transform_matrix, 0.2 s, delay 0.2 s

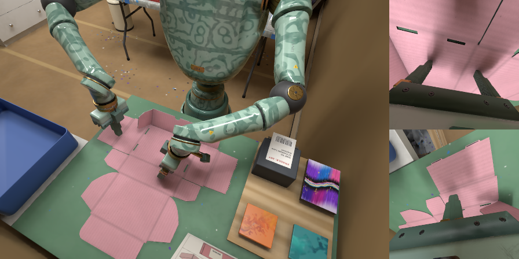R 505 -153 865, 12 7 -99, -98 15 -11, 0. L 524 62 837, 0 -35 -94, 100 0 0, 99. Base. Camera 779 269 1474, -53 -23 -81, -42 91 1
right matrix: -0.141 -0.983 0.118 0.505 -0.986 0.150 0.070 -0.153 -0.086 -0.107 -0.991 0.865; gripper: 0.000
left matrix: -0.001 1.000 0.002 0.524 0.937 0.002 -0.349 0.062 -0.349 0.002 -0.937 0.837; gripper: 0.099
base: 0.000 0.000 0.000

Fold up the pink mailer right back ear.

right matrix: -0.248 -0.969 0.005 0.573 -0.969 0.248 0.003 -0.178 -0.004 -0.004 -1.000 0.836
left matrix: 0.009 1.000 0.006 0.522 0.940 -0.006 -0.340 0.063 -0.340 0.008 -0.940 0.824; gripper: 0.100
